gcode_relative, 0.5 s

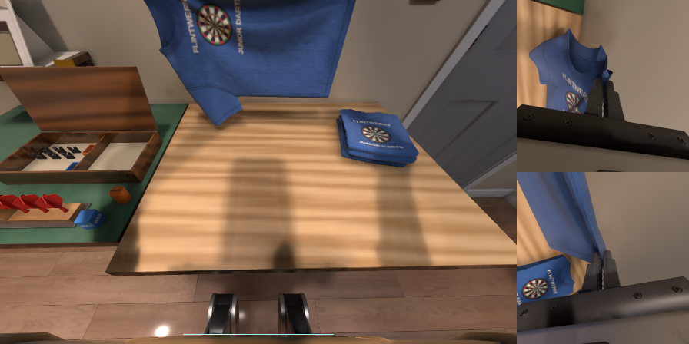R 673 -207 1199, 68 1 -73, 73 1 68, 4. L 667 215 1201, 68 1 -73, 73 1 68, 4. Base. Head 0 49. Camera 118 0 1202, 66 0 -75, 0 -100 0

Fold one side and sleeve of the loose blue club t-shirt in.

T1 G91 G1 X-10.8 Y-0.4 Z-25.4 A0.0 B0.0 C0.0 S0.0
T2 G91 G1 X-10.6 Y-0.6 Z-26.5 A0.0 B0.0 C0.0 S0.0
